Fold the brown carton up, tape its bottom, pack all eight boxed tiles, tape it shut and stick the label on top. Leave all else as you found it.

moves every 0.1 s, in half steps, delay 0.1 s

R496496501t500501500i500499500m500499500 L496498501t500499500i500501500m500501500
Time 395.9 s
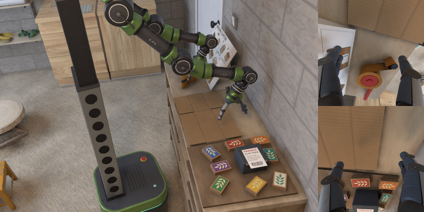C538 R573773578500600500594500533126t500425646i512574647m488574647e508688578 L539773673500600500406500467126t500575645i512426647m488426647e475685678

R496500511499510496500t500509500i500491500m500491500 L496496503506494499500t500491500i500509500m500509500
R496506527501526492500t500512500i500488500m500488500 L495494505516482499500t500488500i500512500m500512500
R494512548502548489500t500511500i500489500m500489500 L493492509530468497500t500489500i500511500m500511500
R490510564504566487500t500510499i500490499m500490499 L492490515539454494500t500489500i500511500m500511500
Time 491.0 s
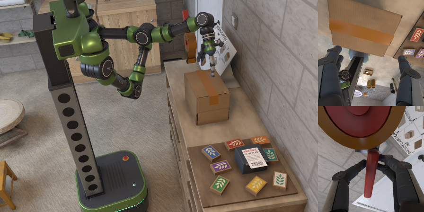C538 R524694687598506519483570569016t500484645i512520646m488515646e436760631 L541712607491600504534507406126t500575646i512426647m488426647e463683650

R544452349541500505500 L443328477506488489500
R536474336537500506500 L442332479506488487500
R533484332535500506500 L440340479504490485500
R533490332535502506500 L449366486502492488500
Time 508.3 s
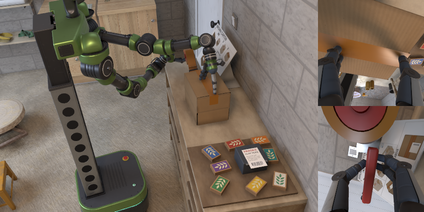C538 R523750709599487489509595469017t500483645i512519646m488515646e434760632 L545746611490599497534501406126t500576646i512426647m488426647e463702655

R501496496495488507500 Li500506502
R501496494493484509500 Lt500496501
R501496494493482509500
hold
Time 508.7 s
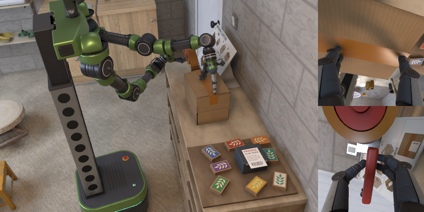C538 R523750708599491495507595468017t500483645i512519646m488515646e432763628 L545746611490599497534501406126t500575646i512426647m488426647e463702655

hold
R499498494 Li500507502
R500498490
R502498486
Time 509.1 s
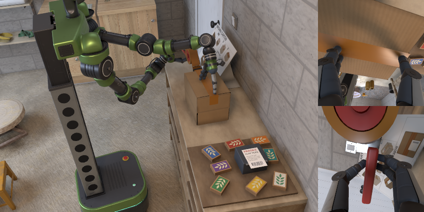C538 R523750708600493500506594468017t500483645i512519646m488515646e431765625 L545746611490599497534501406126t500575645i512426646m488426647e463702655

R502498486
R502498488 Li500507503
hold
hold
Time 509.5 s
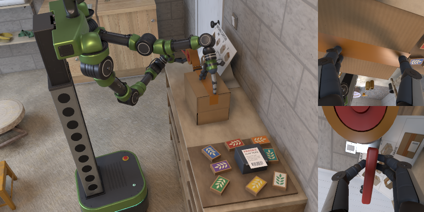C538 R524750707600493500507594468017t500483645i512519646m488514646e431766623 L545746611490599497534501406126t500576645i512426646m488426647e463702655

hold
hold
Lt500495502
R501504492
R501512492 Li500505502
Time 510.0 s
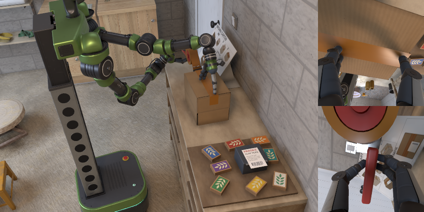C538 R524750707600493500507594468017t500483645i512519646m488514646e431766623 L545746611490599498534502406126t500576645i512427647m488426647e463702654

R503520491
R503526491
R503530491 Lt500494503
R502530489 Li500504502
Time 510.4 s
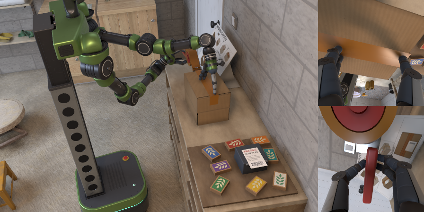C538 R524754706600493500507594467016t500483645i512519646m488514646e431766623 L545746611490599498534502406126t500576645i512427647m488426647e463702654

R502532489
R503532491
R503526491498500500500
Lt500494502
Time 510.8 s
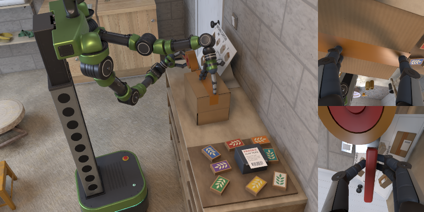C538 R524759706600493500507594467016t500483645i512518646m488515646e431766624 L545746611490599498534501406126t500576646i512427647m488426647e463702654

Li500503501
hold
R503500491 Lt500494502
Li500503501
R503500491 Lt500494502
R505506491
R507512491
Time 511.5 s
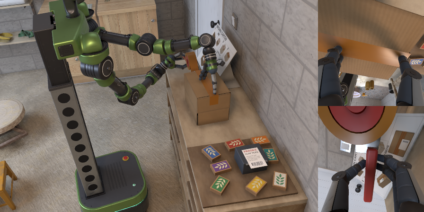C538 R524761706600493501507594467016t500483645i512518646m488515646e431766624 L545746611490599498534501406126t500575645i512427647m488426647e463702654

R507516491
R507516491 Li500502501
R507510491
R505502491502500500500
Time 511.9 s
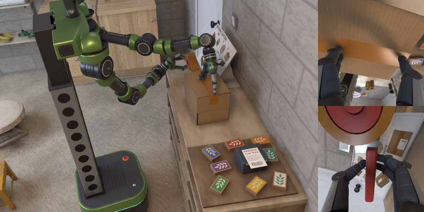C538 R524763706600493501507594467016t500483645i512518645m488515646e432766624 L545746611490599498534501406126t500575645i512427647m488426647e463702654

R503476491511496502500 Li500502500
R499446492523492504500
R500414486540492510500
R501392480553496514500 Lt500495503
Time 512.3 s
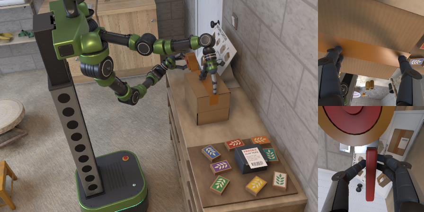C538 R524761706600494503507596472016t500483645i512518645m488515646e431766623 L545746611490599498534501406126t500575645i512427646m488426647e463702654

R503380471561498514500 Li500502501
R506376463563498516500
R508378452563498516500
R509382444563500516500
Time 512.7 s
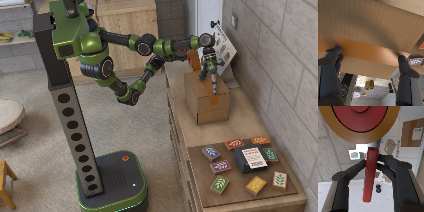C538 R525742702600501504498600505017t500483645i512519646m488515646e431766623 L545746611490599497534500406126t500574646i512426646m488426647e463703655

R512390435561500514500 Lt500496501
R511402433557500513500 Li500503502
R512424437546500511500 Lt500497501
R509446446534500509500 Lt500497501
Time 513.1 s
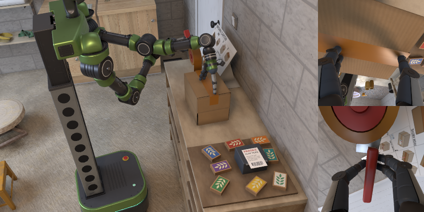C538 R527724692599509507489590541016t500483645i512519646m488515646e432766624 L545746611490599497534500406126t500574646i512426646m488426647e463703655

R508462450525500506500
R508472452519500503500
R508476452517500503500 Lt500497501
R510478452517500503500
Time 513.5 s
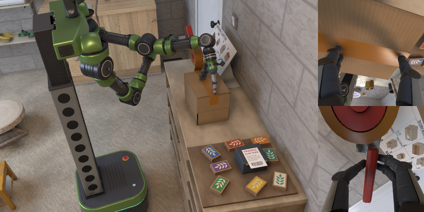C538 R529716683599512509485580558017t500483645i512519646m488515646e434766623 L545746611490599497534501406126t500574646i512426647m488426647e463702655

R510478452515500504500 Lt500497501
R509480454512500502500
R505486469506500501500 Lt500497501
R502492486
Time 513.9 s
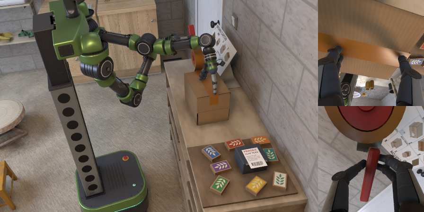C538 R531713675598513511483573566017t500483645i512521646m488514646e435767620 L545746611490599498534501406126t500575645i512426647m488426647e463702654

R496496515494500499500
R488496540488500498500
R484496563483500497500t500519492i500474490m500489496 Lt500498501i500502500
R480500576481500495500
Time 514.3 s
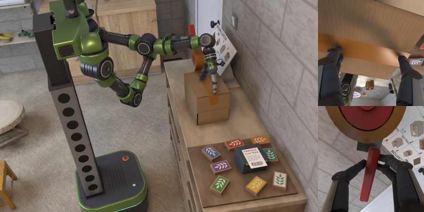C538 R531712676598514511482572567017t500483645i512521646m488514646e435766621 L545746611490599498534501406126t500575645i512426647m488426647e463702654

R478510587479500495500
R478524591479500495500
R479528584481500495500 Li500502501
R483526570483498495500
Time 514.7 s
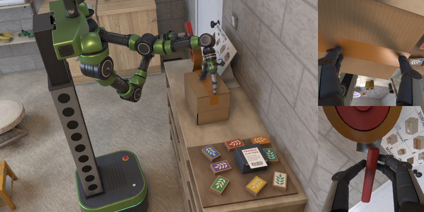C538 R527714690599513509485579559017t500483645i512520646m488515646e434762628 L545746611490599497534501406126t500575645i512426646m488426647e463702655

R489516544
hold
hold
hold
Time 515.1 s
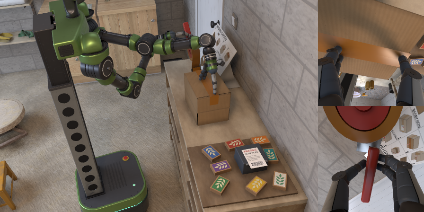C538 R525718699599511509486583553017t500483645i512520646m488515646e434760632 L545746611490599498534501406126t500575645i512426646m488426647e463702654

hold
R486514502494500499500
R471532507490502500500 Lt500497502
R449556512486502498500
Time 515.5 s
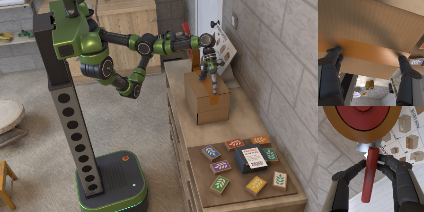C538 R524719699599511509486584552017t500483645i512520646m488515646e433760632 L545746611490599497534501406126t500575645i512426646m488426647e463702655

R436572517483502497500 Li500501502
R424586519479502495500
R420592519479502495500
R420594519477502496500 Lt500498501
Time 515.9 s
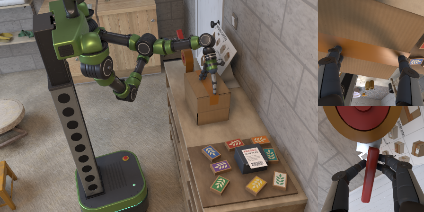C538 R514732702599510507488589544017t500483645i512520646m488515646e428764629 L545746611490599497534501406126t500575646i512426648m488426647e463702655

R424590521479502497500 L494510501t500495500i500505500m500504500
R438574516481502497500 L494496501502500498500t500488499i500512499m500512500
R451554512486502498500 L494478499503500495500m500512500
R471532507 L495454497504500489500t500488500i500511500m500511500
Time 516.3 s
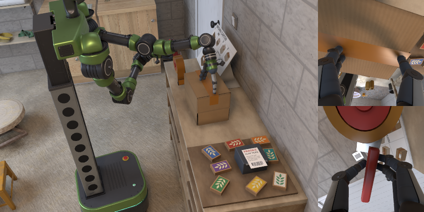C538 R502746706599509504490593535017t500483645i512520646m488515646e422766627 L545746611490600498534501406119t500569646i512431647m488434647e463703654

L495432495506500487500t500488500i500511500m500511500
L493428495506500487500t500488500i500511500m500511500
L493432495504500489500t500488500i500511500m500511500
L491426495503502495500t500488500i500511500m500511500
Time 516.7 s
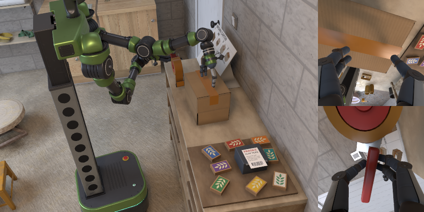C538 R499749706600509504490594533017t500483645i512520646m488515646e421767626 L545736611497600501534502406090t500554646i512446647m488447647e462705653

L489414496504502501500t500488500i500511500m500511500
L483404495505502505500t500488500i500511500m500511500
L481404495505502507500t500488500i500511500m500511500
L479418495505500507500t500488500i500512500m500512500
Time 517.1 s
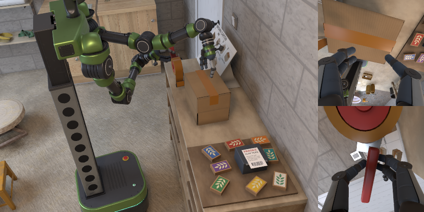C538 R500749706599509504490594533017t500483645i512520646m488515646e421767626 L544722610497600503533504406064t500540646i512458647m488460647e463698652

L484436499t500489500i500512500m500512500
L488462500t500495500i500511500m500505500
L492480501t500496500i500506500m500506500
Lt500496499i500503499m500504499
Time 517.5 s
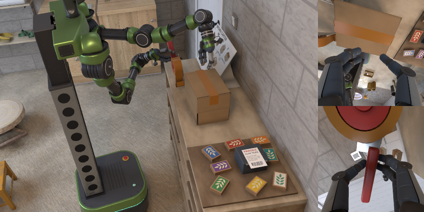C538 R499749706599509504490594533017t500483645i512520646m488515646e421767626 L542712610494600505533507406041t500529646i512471647m488471647e463687650

Lt500488497i500507498m500510498
Lt500499500i500501500m500501500
hold
hold
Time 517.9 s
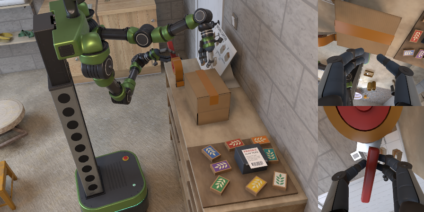C538 R500749706599509504490594533017t500483645i512520646m488515646e421767626 L541711610494600505533507406030t500523645i512475646m488477646e463687650

Li500499500
R496498501 L496500499
hold
L496500499
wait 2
R498514500
R500534500
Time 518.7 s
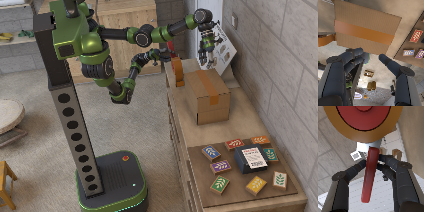C538 R499749706599509504490594533017t500483645i512520646m488515646e421767627 L541711610494600505533507406035t500527645i512474647m488474647e463687650

R500550500
R502554502496498503500
R506544509488490516500
R510532514477480532500
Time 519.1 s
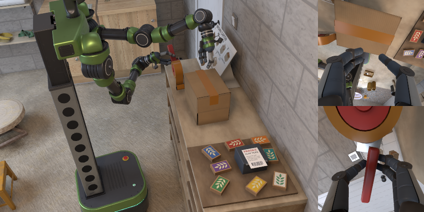C538 R500756707599509504490594533017t500483645i512520646m488515646e421767626 L541711610494600505533507406035t500527645i512474647m488474647e463687650

R514524522465470546500
R516522526458466555500
R517526532457466560500
R520528533457466562500
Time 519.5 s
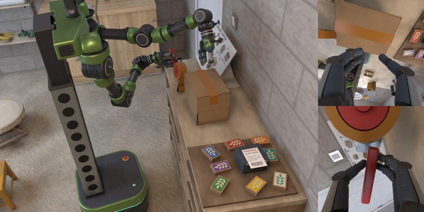C538 R502763710593534514464592514017t500483645i512520646m488515646e421769622 L541711610494600505533507406035t500527645i512474647m488474647e463687650

R522534535458470564500
R524538537456474566500
R524546537456478566500
R524550535456482568500
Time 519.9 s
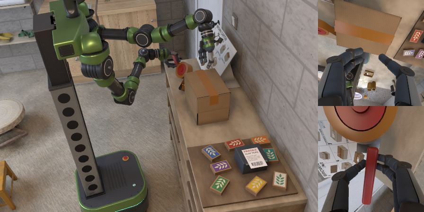C538 R506770716570569515432572485017t500483645i512519646m488515646e426766626 L541711610494600505533507406035t500527645i512474647m488474647e463687650

R521552529460488563500
R518550525461492559500
R517550519466496554500
R515546516470498550500
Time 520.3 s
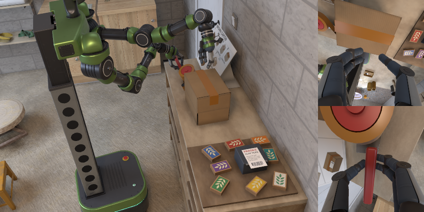C538 R510780721539592499413536465016t500482645i512518646m488515646e437753639 L541711610494600505533507406035t500527645i512474647m488474647e463687650

R512542512473500543500
R511536508480500536500t500516493i500483492m500491497
R505522503488500524500t500506498i500493498m500496499
Rt500499500i500501500m500501500
